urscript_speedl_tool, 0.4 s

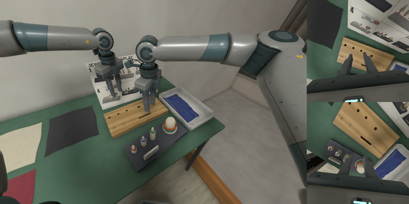R -16 389 388, 0 100 0, 50 0 87, 40. L -199 388 493, 0 100 0, 50 0 86, 41. Base. Head 7 43. Camera 566, 0 68 73, 100 0 0

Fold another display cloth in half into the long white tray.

speedl(in_tool([0.000, 0.000, 0.000, 0.00, 0.00, 0.00]), a=5) # right
rq_move(175) # right
speedl(in_tool([0.000, -0.001, 0.000, 0.00, 0.00, 0.00]), a=5) # left
rq_move(173) # left
set_base([-0.037, 0.010, 0.627])
set_head([0.00, 0.00])
